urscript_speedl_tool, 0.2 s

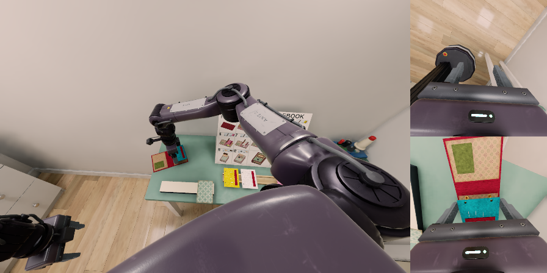R -168 649 390, 0 100 0, -34 0 94, 97. L -419 566 9, 0 100 0, -34 0 94, 70. Base. Head -29 52. Camera 1485, 0 79 62, 100 0 0

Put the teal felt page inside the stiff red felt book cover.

speedl(in_tool([0.001, -0.001, 0.012, 0.00, 0.00, 0.00]), a=5) # right
rq_move(43) # right
speedl(in_tool([0.000, 0.000, 0.000, 0.00, 0.00, 0.00]), a=5) # left
rq_move(93) # left
set_base([0.000, 0.000, 0.00])
set_head([0.00, 0.00])
